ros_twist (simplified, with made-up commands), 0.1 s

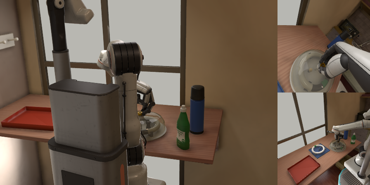R 410 118 868, -1 -1 -100, 52 -85 1, 15, tips 23 47 176, 33 80 178, 9 85 176, -14 59 81, -31 59 73. Base. Camera -859 -525 1433, 85 43 -31, 44 -90 -3

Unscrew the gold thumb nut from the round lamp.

twist: {linear: {x: 0.003, y: 0.000, z: -0.001}, angular: {x: 0.04, y: 0.00, z: 1.75}}
gripper: {position: 0.000}
thumb: {thumb_x: 0.000, thumb_y: 0.002, thumb_z: -0.010}
index: {index_x: 0.000, index_y: 0.000, index_z: 0.000}
middle: {middle_x: 0.000, middle_y: 0.000, middle_z: 0.000}
ring: {ring_x: 0.000, ring_y: 0.000, ring_z: 0.000}
little: {little_x: 0.000, little_y: 0.000, little_z: 0.000}
cmd_vel: {linear: {x: 0.000, y: 0.000}, angular: {z: 0.00}}
